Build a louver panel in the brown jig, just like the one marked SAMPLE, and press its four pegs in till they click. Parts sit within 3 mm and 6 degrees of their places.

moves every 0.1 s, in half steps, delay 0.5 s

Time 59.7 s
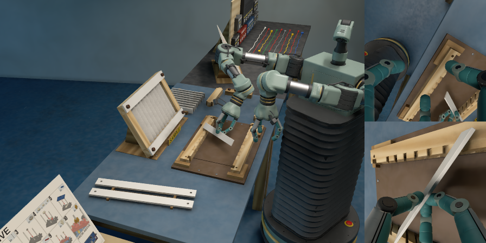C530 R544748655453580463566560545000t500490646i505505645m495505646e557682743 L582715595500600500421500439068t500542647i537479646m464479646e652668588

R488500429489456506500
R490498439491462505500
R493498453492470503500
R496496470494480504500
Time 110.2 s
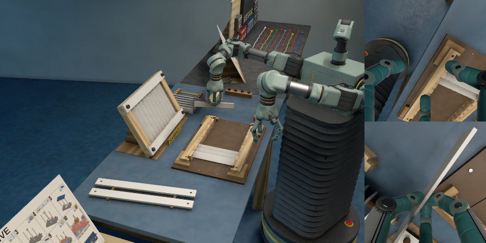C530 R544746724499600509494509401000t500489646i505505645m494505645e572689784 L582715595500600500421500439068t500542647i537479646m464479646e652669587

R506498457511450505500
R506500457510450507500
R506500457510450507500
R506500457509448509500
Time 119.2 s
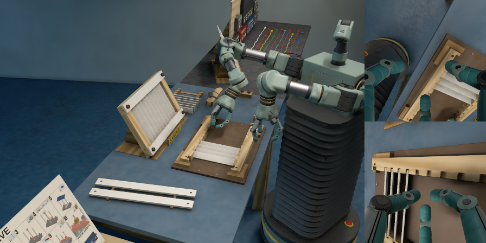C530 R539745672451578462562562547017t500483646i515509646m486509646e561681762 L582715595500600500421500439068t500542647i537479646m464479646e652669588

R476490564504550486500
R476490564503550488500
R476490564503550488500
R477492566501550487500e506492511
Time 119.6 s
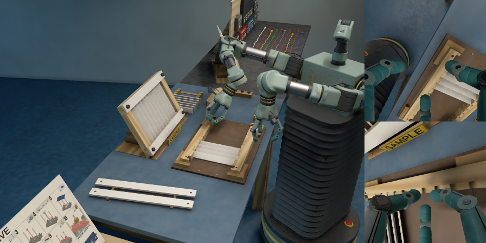C530 R535744684447583481578556527017t500483646i515509646m486509646e563678763 L582715595500600500421500439068t500542647i537479646m464479646e652669588

R475492566501550487500
R475494566499550487500
R476494564499550488500
R475496566497550488500
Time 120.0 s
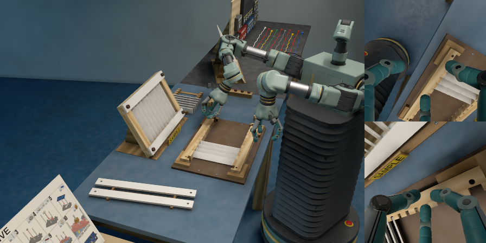C530 R531743694450587496586550505017t500483646i515509646m486509646e564678766 L582715595500600500421500439068t500542647i537479646m464479646e652669588

R475496566497550488500
R475496566497550488500
R475498566496550489500
R475498566496550489500
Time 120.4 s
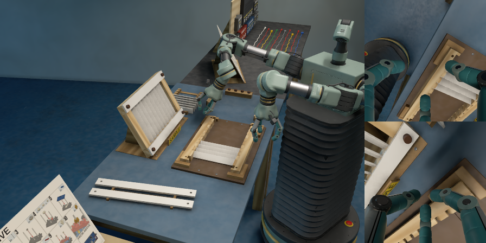C530 R527743704456590507588544484017t500483646i515509646m486509646e565677768 L582715595500600500421500439068t500542647i537479646m464479646e652669587

R475500566493550490500
R474500567493550490500
R474502567491550490500
R474502567491550491500
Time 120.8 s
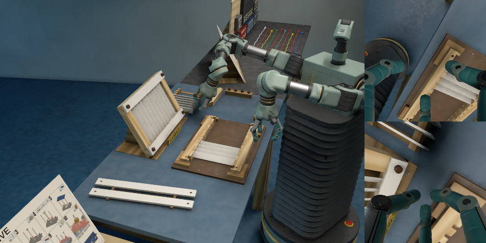C530 R523743716467593517582537457017t500483646i515509646m486509646e566679772 L582715595500600500421500439068t500542647i537479646m464479646e652669587

R474502567491550491500
R476502568490548493500
R476502568490548493500
R476504568490550493500
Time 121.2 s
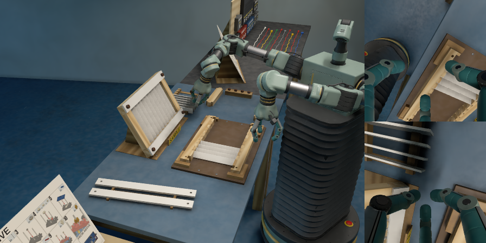C530 R519743727478595521569530434017t500483646i515509646m486509646e568681776 L582715595500600500421500439068t500542647i537479646m464479646e652669587

R474504567489550495500
R474504567489550495500
R476504568488550497500
R476504568488550497500
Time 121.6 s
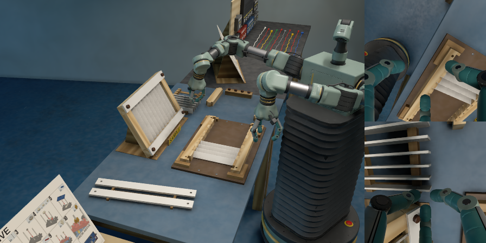C530 R515745738488597520550523417017t500483646i515509646m486509646e569683779 L582715595500600500421500439068t500542647i537479646m464479646e652669587

R475502570489550500500
R475502570489548500500
R478504569489548500500
R478504569487550501500
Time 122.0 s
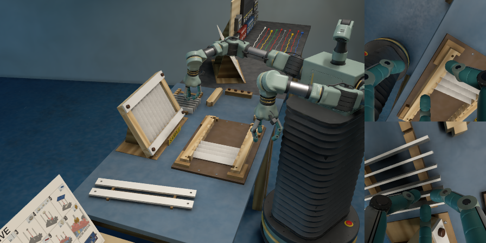C530 R512746747495599516529517406017t500483646i515509646m486509646e570685781 L582715595500600500421500439068t500542647i537479646m464479646e652669587

R477504566487548501500
R477502566488548503500
R481502557489542504500
R485500548492536503500
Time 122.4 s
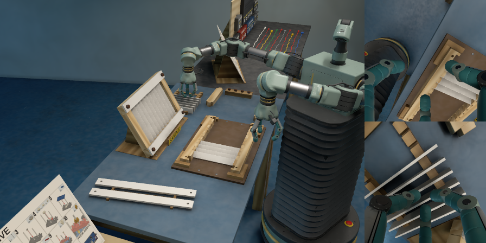C530 R507747759500600510500510400017t500483646i515509646m486509646e572687783 L582715595500600500421500439068t500542647i537479646m464479646e652669587

R491500535495524502500
hold
R500496509499506502500
hold
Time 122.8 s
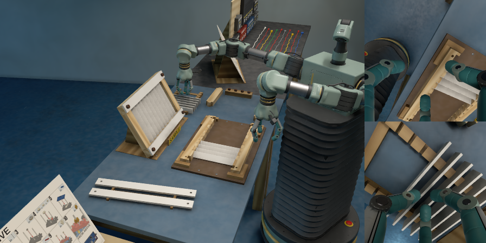C530 R504748768501600503477503403017t500483646i515509646m486509646e572689784 L582715595500600500421500439068t500542647i537479646m464479646e652669587

hold
hold
R503510497
R503522497
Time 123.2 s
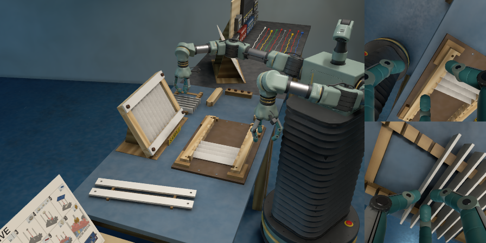C530 R502749774500600500464500407017t500483646i515509646m486509646e572689784 L582715595500600500421500439068t500542647i537479646m464479646e652669587

R505534498
R504538500
R504538500
R504536500
R504524500
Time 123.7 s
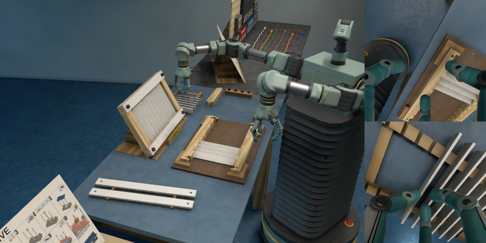C530 R502749774500600500463500407017t500483646i515509646m486509646e572689785 L582715595500600500421500439068t500542647i537479646m464479646e652669587

R504512500
hold
Rt500504500i497498500m502498500
Ri496498500m503498500
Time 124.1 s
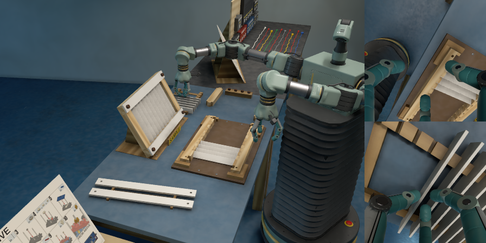C530 R502755774500600500464500407017t500483646i515509646m486509646e572691785 L582715595500600500421500439068t500542647i537479646m464479646e652669587

Rt500505500i496497500
Rt500505500i496497500m503498500
Ri496497500m503498500
Rt500499500i495497500m503498501
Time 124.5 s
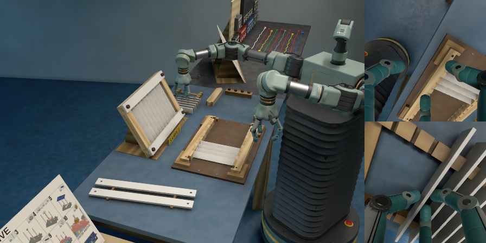C530 R502759774500600500464500407017t500483646i515509646m486509646e572692785 L582715595500600500421500439068t500542647i537479646m464479646e652669587

Ri495496499m499500500
Ri494496499
Rt500507497i494496496m506496496
Rt500515493i485491489m516491490
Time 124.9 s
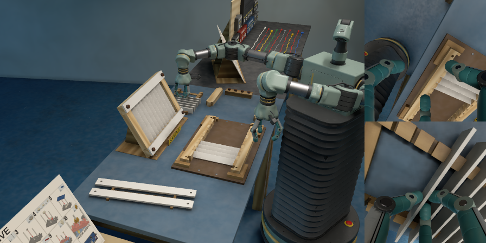C530 R502759774500600500464500407009t500488647i511507647m489507646e572693785 L582715595500600500421500439068t500542647i537479646m464479646e652669587

Rt500522488i478486481m524486483
Rt500522487i477485480m524486482
R504492500i478485481
R504476500e493488490
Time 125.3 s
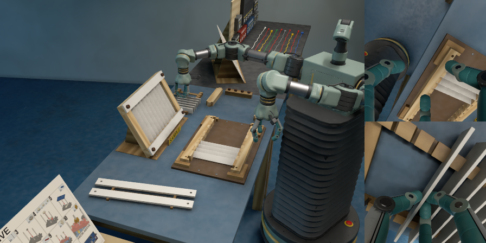C530 R502759774500600500464500407007t500486647i507505647m489506647e572693785 L582715595500600500421500439068t500542647i537479646m464479646e652669587

R503458499
R503444499
R505436498
R509436495
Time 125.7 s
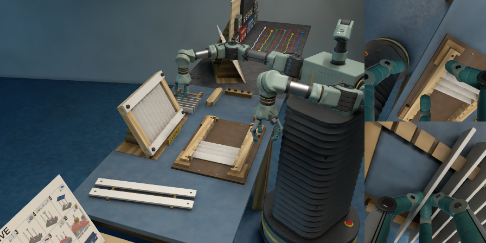C530 R502759774500600500464500407000t500489646i504505645m494505644e572693785 L582715595500600500421500439068t500542647i537479646m464479646e652669587

R514440489
R530454472501498498500
R548470451501496498500
R569484428501494498500
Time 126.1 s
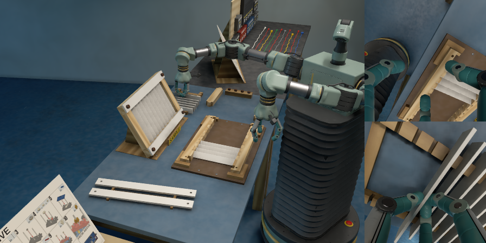C530 R502754774500600500464500407000t500489646i504505645m494505644e572691785 L582715595500600500421500439068t500542647i537479646m464479646e652669587

R586492409503492499500
R598498397503490499500
R603498391503490499500
R606500390503490499500
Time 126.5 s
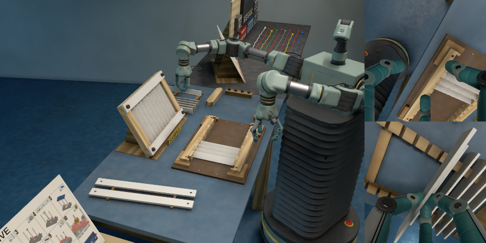C530 R504745771500600500464500407000t500489646i504505645m494505644e574688787 L582715595500600500421500439068t500542647i537479646m464479646e652669587

R604500389503488499500
R604500389503484499500e487488481
R601500385503478497500e474476464
R595500385505470498500e467468452
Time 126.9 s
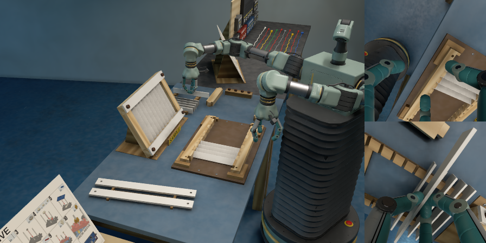C530 R514744759500600502468502405000t500489646i504505645m494505644e577690791 L582715595500600500421500439068t500542647i537479646m464479646e652669587

R587502388508462497500
R573502399510456498500
R556500413512452499500
R540500430511450500500
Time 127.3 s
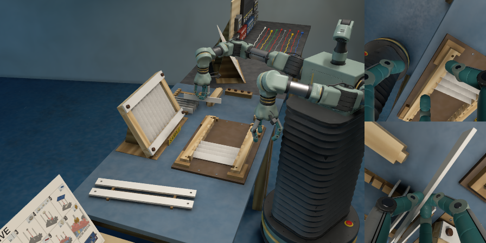C530 R530745741500600504474504404000t500489646i504505645m494505644e577691791 L582715595500600500421500439068t500542647i537479646m464479646e652669587

R525500443510450502500
R517500453512450503500
R511498457512450503500
R507498459511450505500
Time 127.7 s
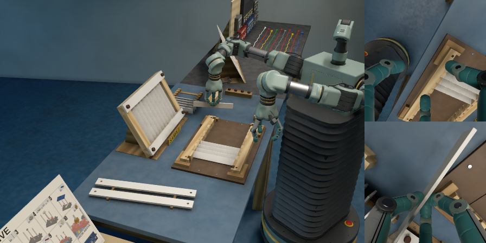C530 R543745723500600508492508401000t500489646i504505645m494505644e572686783 L582715595500600500421500439068t500542647i537479646m464479646e652669587

R507498459511450505500
R508500462510450507500e485474445
R508500462510448507500e487474450
R508498462509448509500
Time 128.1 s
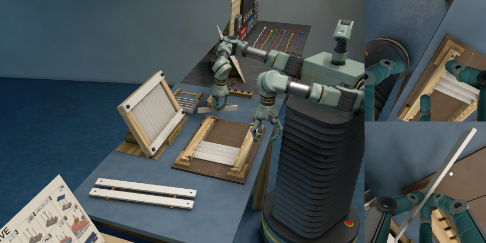C530 R547746713496599514519514403000t500489646i504505645m494505644e566682773 L582715595500600500421500439068t500542647i537479646m464479646e652669587

R508498462509450509500
R506498461509450510500
R508498462509450510500
R508498462508450512500
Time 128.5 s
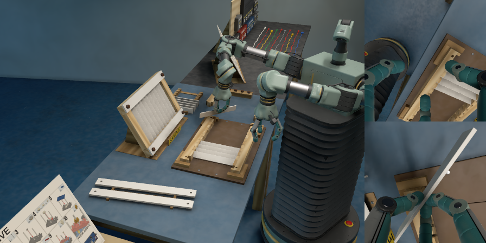C530 R548746706488598519547522414000t500489646i504505645m494505644e563677763 L582715595500600500421500439068t500542647i537479646m464479646e652669587

R508500462506450511500
R508498462506450511500
R508500462506448511500
R507500464503448512500
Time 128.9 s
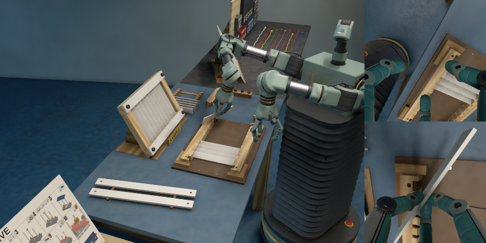C530 R548746700479596519567529432000t500489646i504505645m494505644e561674757 L582715595500600500421500439068t500542647i537479646m464479646e652669587

R507500464503448512500
R507498464503450512500
R507498464501450512500
R507498464501450513500
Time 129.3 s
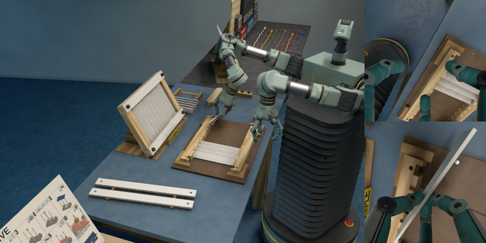C530 R548747694469594516580535451000t500489646i504505645m494505644e561673753 L582715595500600500421500439068t500542647i537479646m464479646e652669587

R507500464499450513500e500496489
R507500464499450513500
R507500464499450513500
R507498464498448514500
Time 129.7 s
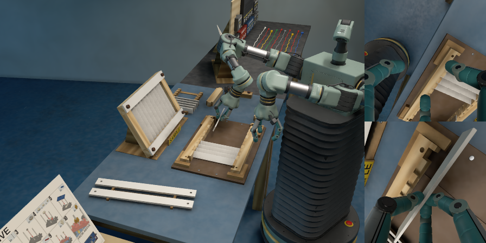C530 R549747688459591507588542478000t500489646i504505645m494505644e560671749 L582715595500600500421500439068t500542647i537479646m464479646e652669587

R507498464496448514500
R507500466494450513500
R507500466494450513500
R507500466494450513500
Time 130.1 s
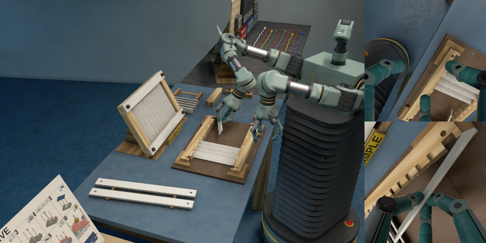C530 R549747682453588497588547500000t500489646i504505645m494505644e560671748 L582715595500600500421500439068t500542647i537479646m464479646e652669587

R507500466493450510500
R506498463493448510500
R505498465491450509500e501536533
R505498465491450511500
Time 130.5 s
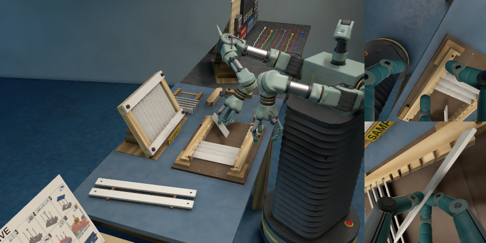C530 R549748675450584480580554526000t500489646i504505645m494505644e560673750 L582715595500600500421500439068t500542647i537479646m464479646e652669587

R504500467489450510500
R505498465490448509500e503540532
R505500465490450509500e502540529
R504498467489452506500
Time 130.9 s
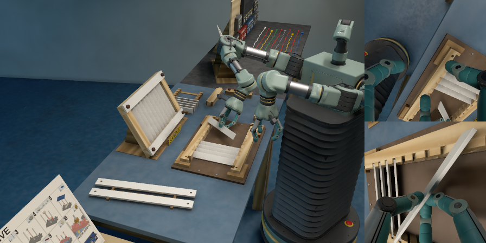C530 R550748669453580464567560544000t500489646i504505645m494505644e560676755 L582715595500600500421500439068t500542647i537479646m464479646e652669587

R502498470489456506500
R501498474489462504500
R503498477491468505500
R503498484
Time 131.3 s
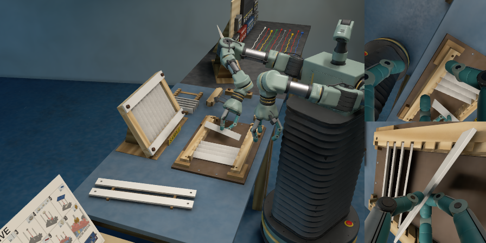C530 R550748664460576450552565556000t500489646i504505645m494505644e561681759 L582715595500600500421500439068t500542647i537479646m464479646e652669587

R503496493497488503500
R502496496
R503496499
hold
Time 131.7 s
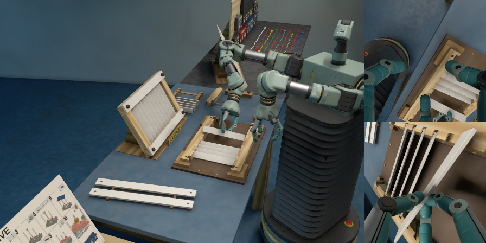C530 R550748659471572437535569563000t500489646i504505645m494505644e561685763 L582715595500600500421500439068t500542647i537479646m464479646e652669587

hold
R503506499
R502514501497500501500
R502520501495500502500
